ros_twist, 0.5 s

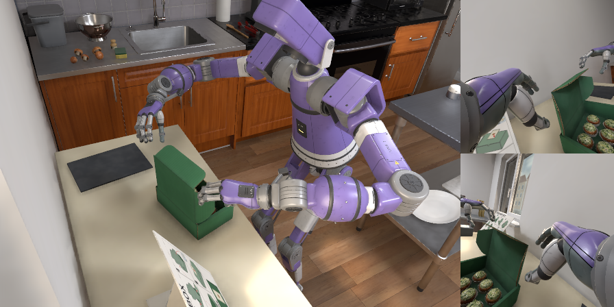R 552 -182 1073, 21 61 -76, 73 42 54, 69, tips 15 5 124, 21 89 125, 4 88 126, -12 89 122. L 541 165 1073, 25 -60 -76, -75 37 -54, 69, tips 15 -5 124, 21 -88 125, 4 -89 125, -12 -89 122. Base. Camera 950 753 1772, -49 -63 -60, -81 58 5

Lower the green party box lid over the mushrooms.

right_twist: {linear: {x: 0.020, y: 0.044, z: -0.012}, angular: {x: -0.09, y: -0.48, z: 0.64}}
right_gripper: {position: 0.069}
right_thumb: {thumb_x: 0.000, thumb_y: 0.000, thumb_z: 0.000}
right_index: {index_x: 0.000, index_y: 0.000, index_z: 0.000}
right_middle: {middle_x: 0.000, middle_y: 0.000, middle_z: 0.000}
right_ring: {ring_x: 0.000, ring_y: 0.000, ring_z: 0.000}
left_twist: {linear: {x: 0.022, y: -0.042, z: -0.010}, angular: {x: 0.12, y: -0.48, z: -0.65}}
left_gripper: {position: 0.069}
left_thumb: {thumb_x: 0.000, thumb_y: 0.000, thumb_z: 0.000}
left_index: {index_x: 0.000, index_y: 0.000, index_z: 0.000}
left_middle: {middle_x: 0.000, middle_y: 0.000, middle_z: 0.000}
left_ring: {ring_x: 0.000, ring_y: 0.000, ring_z: 0.000}
cmd_vel: {linear: {x: 0.000, y: 0.000}, angular: {z: 0.000}}
